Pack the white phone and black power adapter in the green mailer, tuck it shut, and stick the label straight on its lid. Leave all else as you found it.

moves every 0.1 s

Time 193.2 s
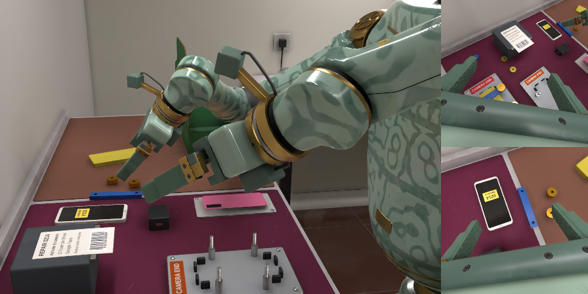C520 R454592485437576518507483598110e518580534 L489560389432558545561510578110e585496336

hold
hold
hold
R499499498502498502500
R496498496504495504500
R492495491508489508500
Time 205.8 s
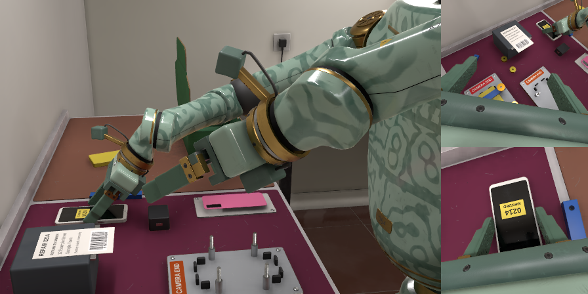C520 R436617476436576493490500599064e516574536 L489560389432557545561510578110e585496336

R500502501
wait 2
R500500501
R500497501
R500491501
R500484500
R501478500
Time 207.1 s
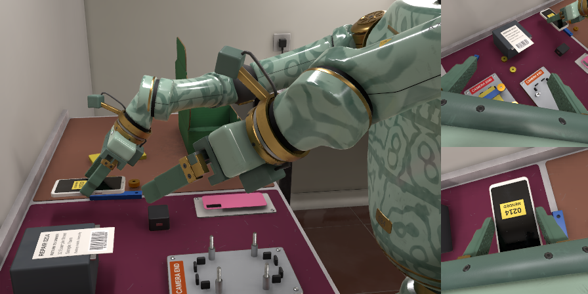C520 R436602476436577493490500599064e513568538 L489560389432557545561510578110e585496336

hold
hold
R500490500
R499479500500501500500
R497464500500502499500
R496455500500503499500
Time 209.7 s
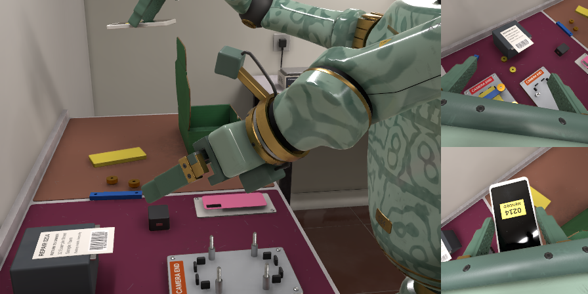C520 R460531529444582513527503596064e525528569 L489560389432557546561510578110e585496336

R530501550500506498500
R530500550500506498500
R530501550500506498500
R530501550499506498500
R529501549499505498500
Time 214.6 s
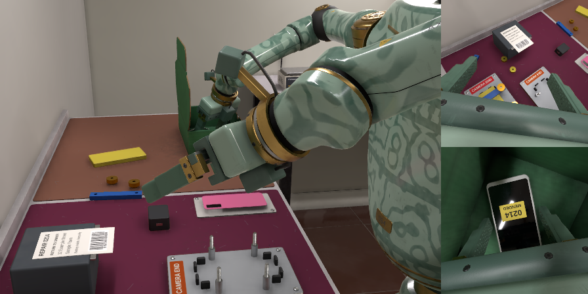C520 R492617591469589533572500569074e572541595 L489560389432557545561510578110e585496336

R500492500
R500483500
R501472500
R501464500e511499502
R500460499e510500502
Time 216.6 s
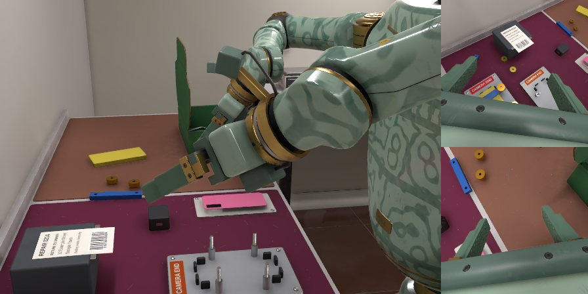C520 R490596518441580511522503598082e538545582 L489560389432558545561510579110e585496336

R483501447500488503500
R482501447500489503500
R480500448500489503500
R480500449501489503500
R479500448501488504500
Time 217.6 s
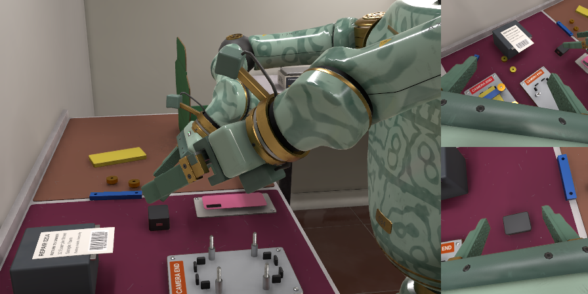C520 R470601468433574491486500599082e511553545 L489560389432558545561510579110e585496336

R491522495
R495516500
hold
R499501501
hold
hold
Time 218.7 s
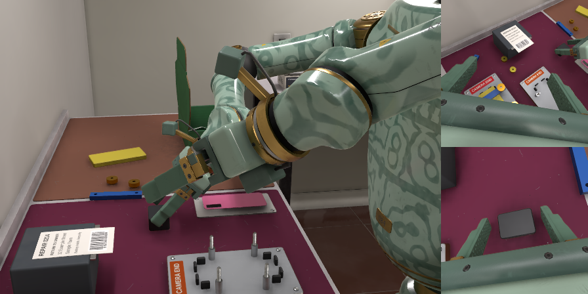C520 R468613468433573491486500599078e512559544 L489560389432558545561510579110e585496336

R500511500
R501506500
R501502500
hold
R500500500500500500486
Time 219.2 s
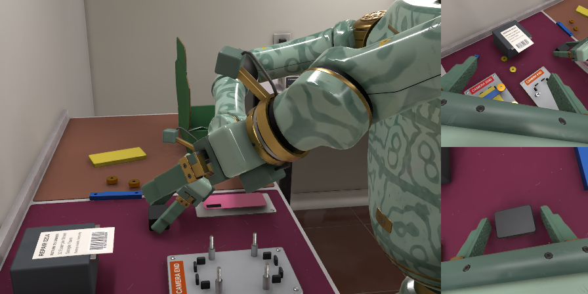C520 R468616468433573491486500599078e513561544 L489560389432557545561510578110e585495336

hold
hold
hold
R501499500500500500475
hold
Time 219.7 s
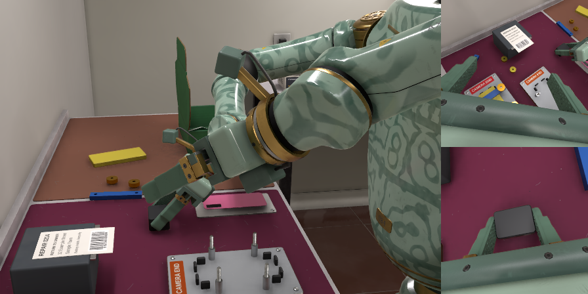C520 R468616468433573491486500599053e513561543 L489560389432558545561510578110e585495336

hold
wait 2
R500497501
R500494501
R500488500
R501483500
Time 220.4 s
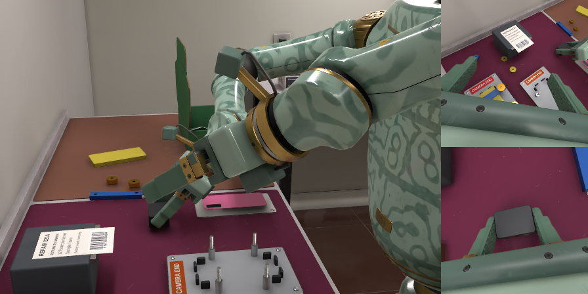C520 R468614468433573491486500599054e512560544 L489560389432558545561510578110e585495336

R501476500
R500472500
R500472500
R500476500
R500484500
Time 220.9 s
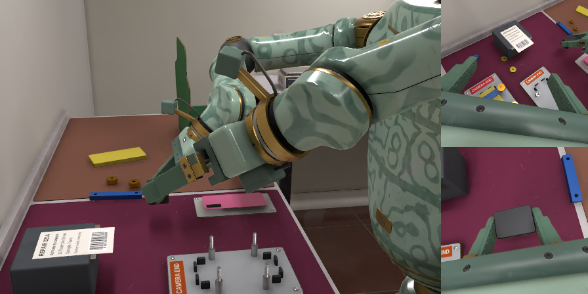C520 R468602468433573491486500599054e511553545 L489560389432557545561510578110e585496336

hold
hold
hold
R505497494500499500500
R510494487500497500500
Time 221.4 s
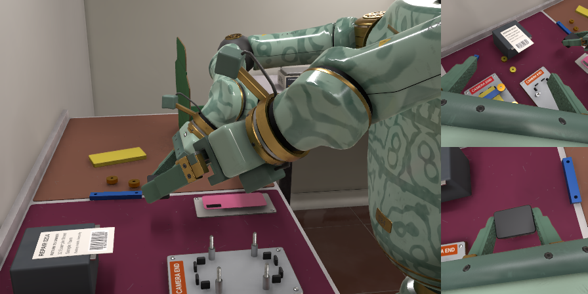C520 R469599467433573490485500599054e511552544 L489560389432558545561510578110e585496336

R517489477500495500500
R522486470500493500500
R524485466500492500500
R523486467500493499500
R519489474500494499500
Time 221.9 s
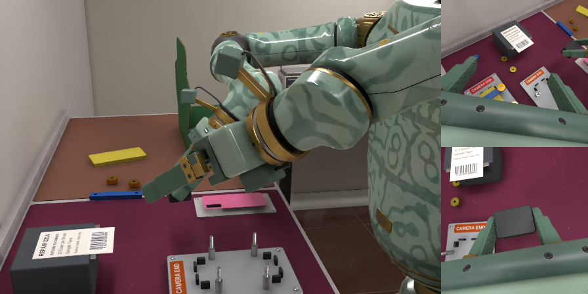C520 R479593452435574483474500597054e508549534 L489560389432558545561510579110e585495336

R512492483500496500500
R506495492
hold
hold
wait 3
B499498500
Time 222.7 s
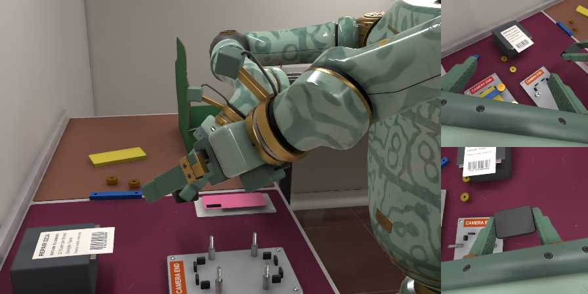C520 R482591448435574480471500596054e507548530 L489560389432558545561510578110e585495336

B498493501
R501499501 B496488501
B494483501
B492479502
B490474503
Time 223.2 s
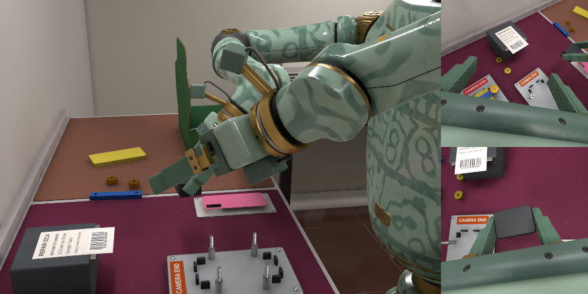C520 R484591454436574480471500596054e508548536 L491560396432557545561510579110e587496343

B489469503
B487465503
B486461503
B484458504
B484455504
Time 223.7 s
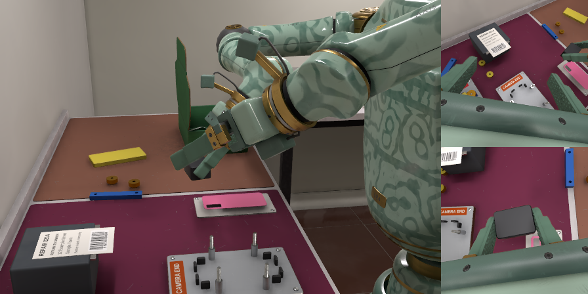C520 R487591470436574480470500595054e511548555 L495560412431557544560510579110e592496362

B482451504
B481448504
B481446505
B480444505
B480443505
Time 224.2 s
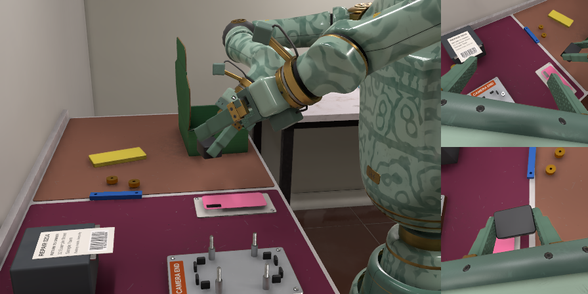C520 R493591499436574478468500595054e515548581 L502560440430557543558510580110e599496390

B479442505
B479442505
B479442505
B479442505
B479443505
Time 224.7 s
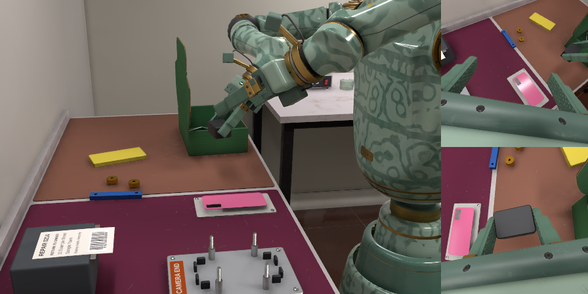C520 R498591529437574477466500594054e519548612 L508560470430557542557510582110e607495422

B480444505
B480445505
B481446505
B482449504
B482452504
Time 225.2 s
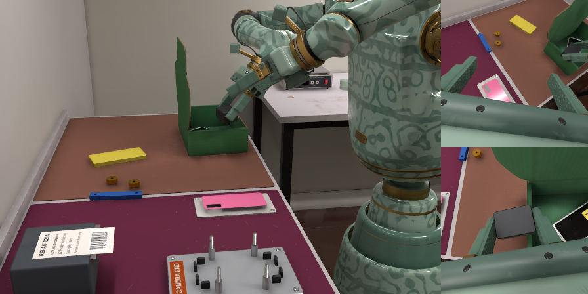C520 R503591556437574476465500593054e522548640 L514560498429557541556510582110e613495452

B483455504
B485459504
B487463504
B488466503
B489470502
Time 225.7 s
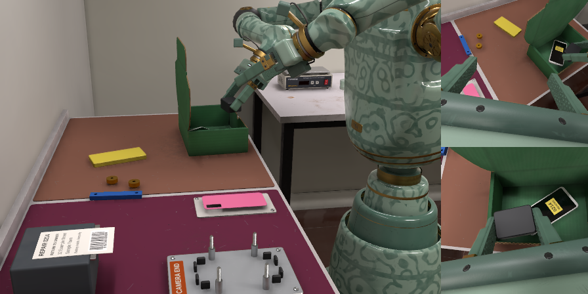C520 R506591577437574475463500593054e524548660 L518560519428558540554510583110e617495474

B491475502
B492480502
B494485502
B496490501
B498494500
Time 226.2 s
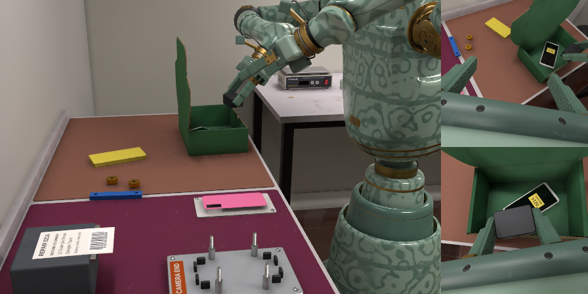C520 R507591586437574475463500593054e525548670 L520560528428558539554510584110e620495484

hold
hold
hold
hold
hold
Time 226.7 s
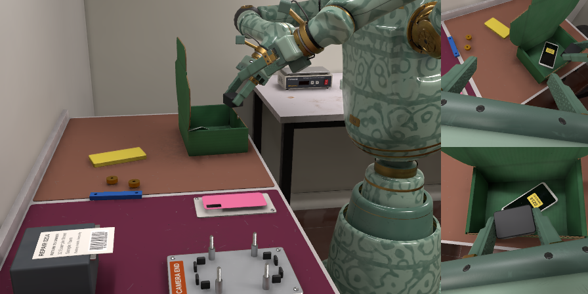C520 R507591587437574475463500593054e525548671 L519560529428557539554510584110e620495485

R493498495500499500500
R484496488500498500500
R473493479500497500500
R466493473500497500500
R467497474499497500500
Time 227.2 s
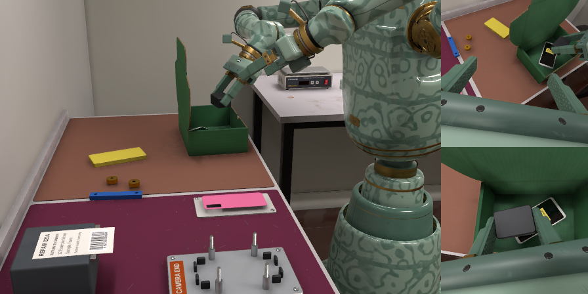C520 R497589579439575474460499592054e524548666 L519560529428558539554510584110e620495485

R473504479499497500500
R484511487
R494515495
R501511500
R501504501
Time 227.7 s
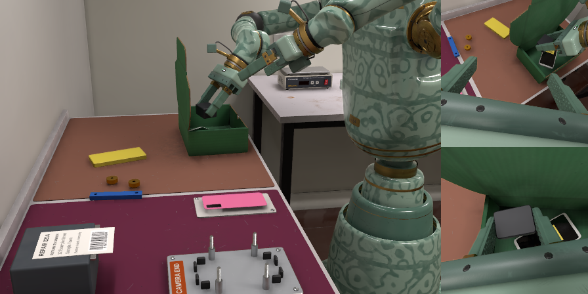C520 R489595573440574471457500590054e525552661 L519560529428558539554510584110e620495485

hold
hold
R495502497500499500500
R489507495
R490517496500499500500
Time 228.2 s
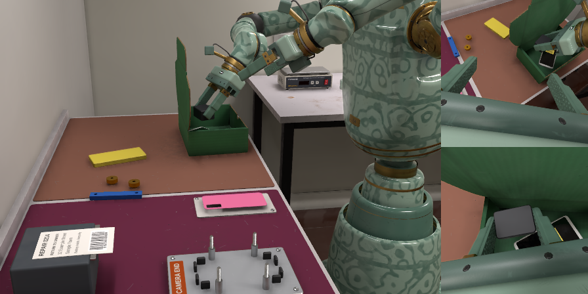C520 R487596572440575471457500590054e525553660 L520560529428557539554510584110e620495485

R495525498500499501500
R498528499
R500526500
R501520500
R501513500
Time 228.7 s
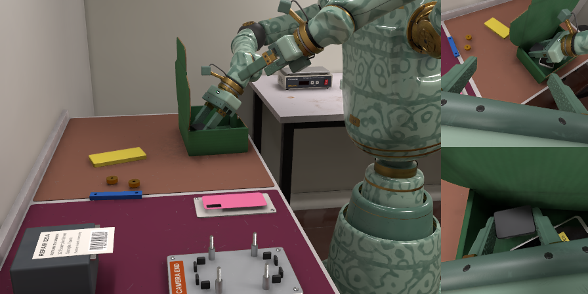C520 R485609572440574471456500590054e527560659 L519560529428558539554510584110e620495485

R501510501
R501510501
R500509501
R500508500
R501505500
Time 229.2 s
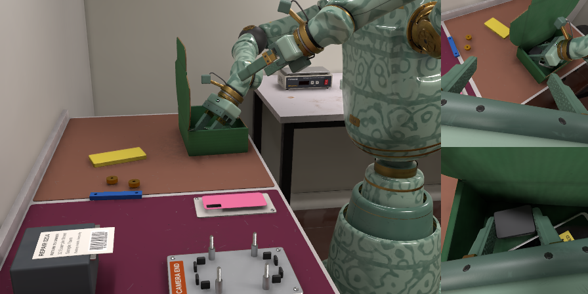C520 R485615572440574471456500590054e528563658 L519560529428558539554510584110e620495485

hold
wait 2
R501501500
R501503500
R500499500
hold
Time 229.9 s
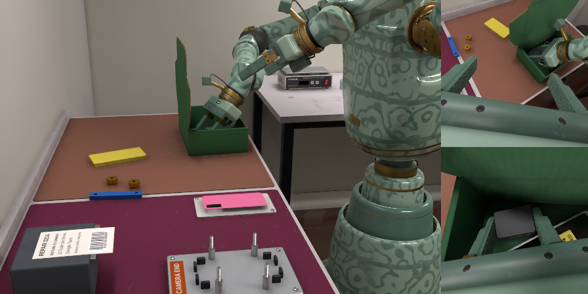C520 R485615572439574470456500590054e528563658 L520560529428557539554510584110e620495485

R500499500
hold
hold
hold
R501499500500500500510 L503500496498501503500
R501499500500500500509 L506500490496502506495
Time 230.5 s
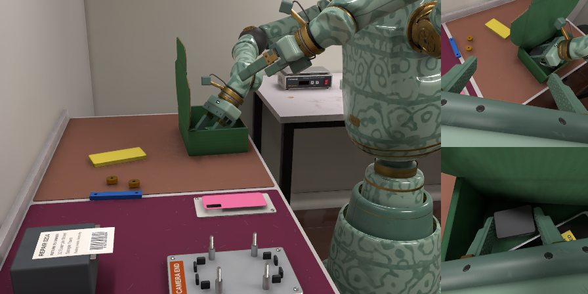C520 R485615572440574471456500590064e528563658 L520560528427556539554513583110e620496484

R501494500 L512501479491504511500
R500487500 L517502470486506516492
R500475501 L521503465482508519500
R500465501 L522502465479509520496
R501461502500499500500 L518501472479509518500
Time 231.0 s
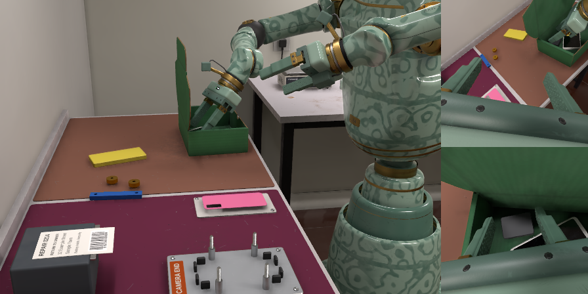C520 R485604572440574470456500590063e527558659 L529561512416542534554552566097e639511476

R502463504 L513500481481509515500
R505466515500497500500 L509499488481511513500
R511470529500493500500 L507498493480512513494
R516473540499490500500 L506497498478513514500
R518474546499489500496 L504496501476514516500
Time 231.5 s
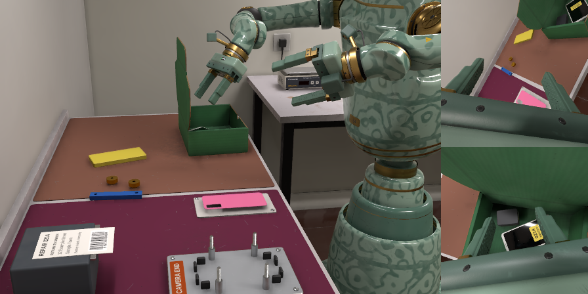C520 R491588585443573463446500584061e525549674 L533560507414533538546583531091e651530473

R515476548500489500500 L501496504475515517500
R511476549500488500495 L500496505474516518496
R502475548499487500500 L499496507474516518500
R494474548499487500500 L498496509472516519500
R485474547500487500500 L497497510471517519500
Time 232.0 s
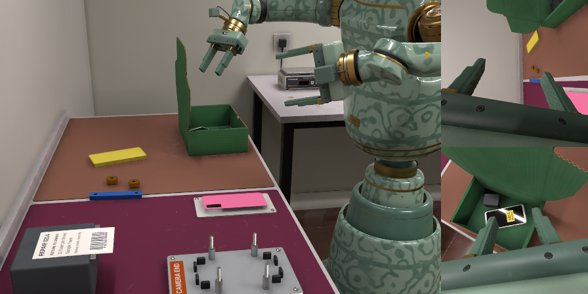C520 R493574610452573451429500570054e534543704 L532558510416526549516596477087e650537472

R477475543500488500500 L496497509472516519500
R473476539499489501500 L495497509473516520500
R472477537499489501500 L495498510473516520492
R476481532499491501500 L496498511472516520500
R483487522500493500500 L496498511472515520500
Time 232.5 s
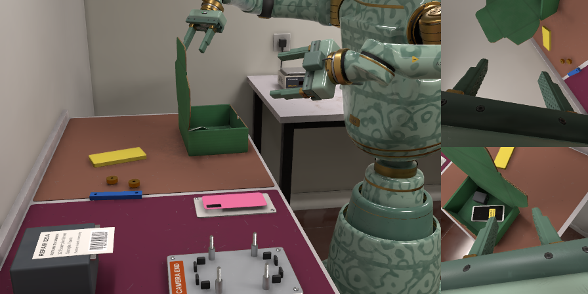C520 R480563629461572442417501556054e543541716 L530557516423524559472571435079e644540471

R490492512500496500500 L495498510473515520500
L495499510473516520500
L495499509473516521500
R501500500 L495499510474516521500
L496500507480512515500
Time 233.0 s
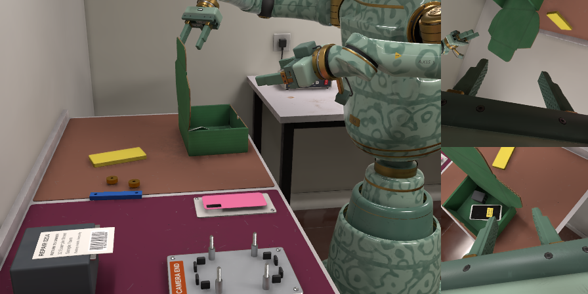C520 R478562631463572441416501554054e543540717 L527557521432528568435519427079e636542470

L498500503490505507500
hold
hold
hold
hold
L498500504490507508500
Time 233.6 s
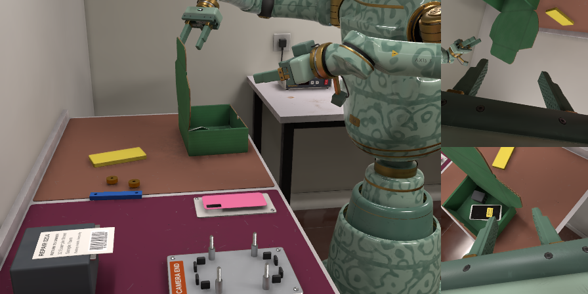C520 R478562631463572441416501554054e543540717 L527557521432529568433513427079e635543470

L496500508479513517500
L494500510474516520500
L493501509474516520497e483501500
L493500509474517521500
L494501509475517521500
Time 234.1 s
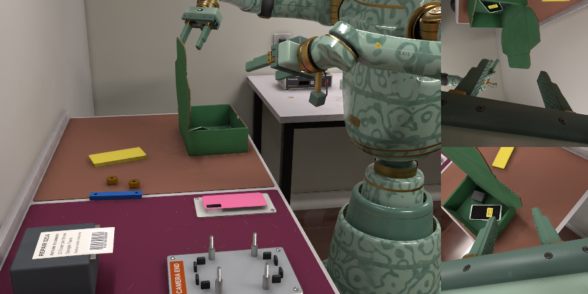C520 R478562631463572441416501554054e543540717 L524557525440537571421460454076e627544470

L493501508475517521500
L493501508474517520500
L492501508474518520500
L492501508474518521496
L492502508475518520500
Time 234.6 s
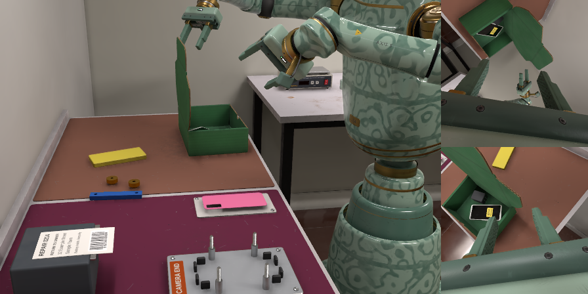C520 R478562631463572441416501554054e543540717 L519558530447549569437422506075e617546471

L492501507475518520500e482500504
L491501507475518520500e482498504
L491501507475519520500e481498505
L491502507475519519500
L490501507475519519495
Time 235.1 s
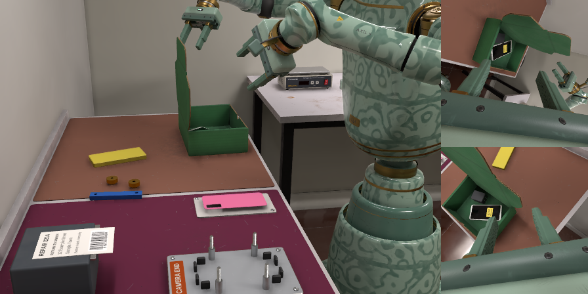C520 R478562631463572441416501554054e543540717 L515559533449559563473420553072e607546474

L489502507475519519500
L488502507475519519500
L487502507474520518500
L486502507474520518495
L483502507475520517500
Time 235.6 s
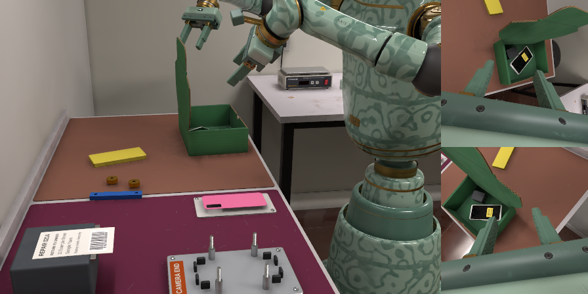C520 R478562631463572441416501554054e543540717 L508560537447569550526457586062e597547478

L482502507476519516492
L479503508479518514500
L477503508482516512500e479500513
L479503506488511508500
L484502504493506505500
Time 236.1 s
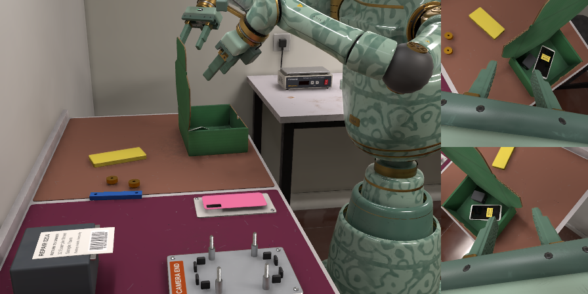C520 R478562631463572441416501554054e543540717 L497562541445572542558497582054e586547484

L491501502
L497500501500501501500
hold
L501499500
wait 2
L501499500
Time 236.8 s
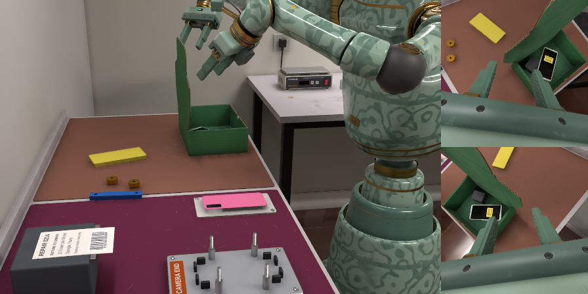C520 R478562631463572441416501554054e543540717 L494563541444572542560500580054e584548486

L502498500
hold
hold
hold
R498506494 L496506504
R495514488 L491514507
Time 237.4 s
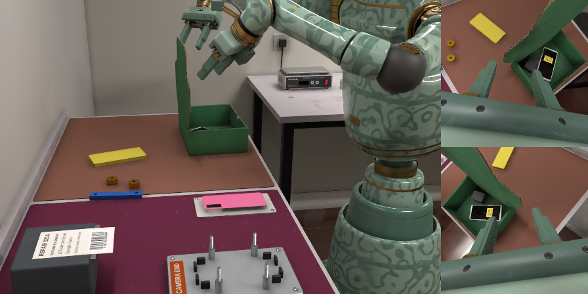C520 R478563630463572441416501554054e543541716 L494563542444572542560500580054e584548486

R491522482 L485522510
R489525480 L483524511
R489526478 L483525513
R490525479500501501500e489508483 L484525512
R493520483 L487520510
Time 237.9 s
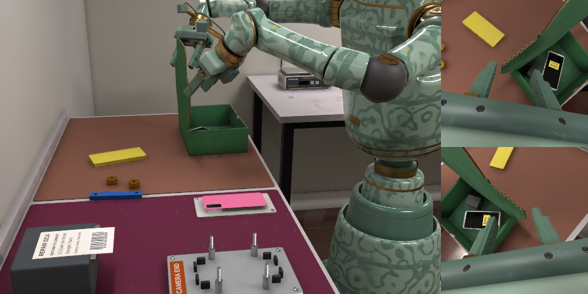C520 R472576619463572441416501554054e537546708 L485575548445572542560500580054e578555493

R497513487500501501486 L492513508499500501486
R505506491499502501500 L501505510500498502500
R512501492499504502485 L508501512500496503482
R514500493499506502500 L510500512501494503500
R512500493498507502488 L508500510501493503490
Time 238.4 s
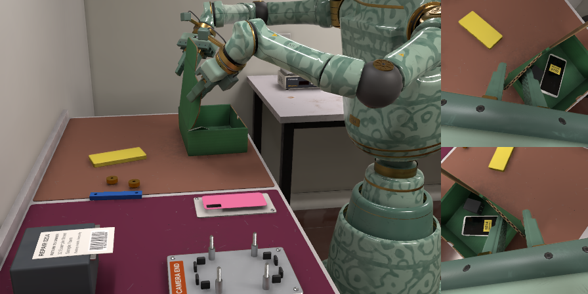C520 R475579614458570443419499559026e536547706 L486579552440570539556502583026e578557493

R508500495497508502500 L505500507502492503490
R505499497497508502493 L504499505502492503483
R504499498498509503493 L503499504501491503500
R503499499498511503500 L503499503501489503500
R503500499498512502500 L502499501501488503500
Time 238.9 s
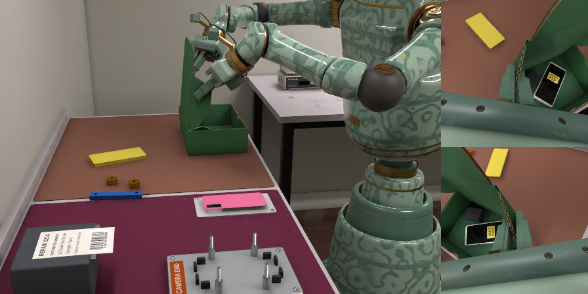C520 R477579613446566447429498571007e536549707 L487579555431566530542503591003e579559493

R503501498499513502500 L502500502502487503500
R504501497499514502500 L503500503501486503500
R505501497498516502500 L503500504501484503500
R505501496498518503500 L503500505502482504500
R506501496498519504495 L504500506502481504500
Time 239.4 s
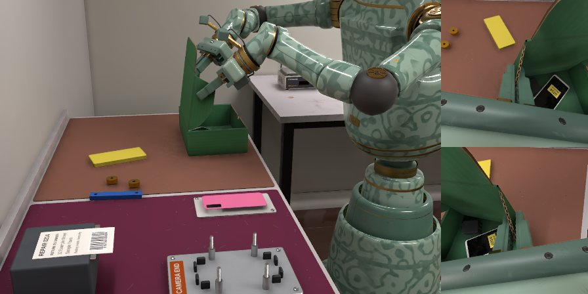C520 R479580612431562462451498587006e534551702 L489580557422562511516503599003e576562497

R507501495497519505500 L506501506502482506500
R508501496496518506500 L507502506502483508500
R509502497495517508500 L507503507501484510500
R510504497495515509500 L508505508501485511500
R511506497495512511500 L509507507500489512500
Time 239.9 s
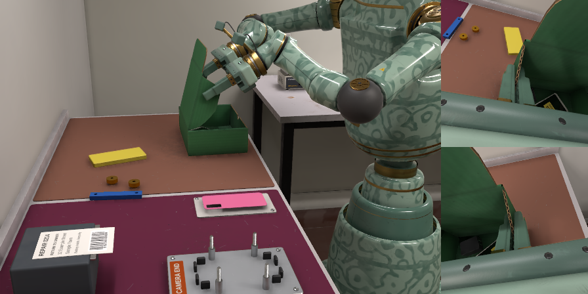C520 R483581610415550484481500598002e531558691 L492581559414549486483500599003e573570505

R512506497495508513500 L511508507499492514500
R513507498496504514500 L511509506498496514500
R513508499497501514500 L512510506497500514500
R513510500498498515500 L512511505496502514500
R512511500498497515500e506511502 L511512505495502514500
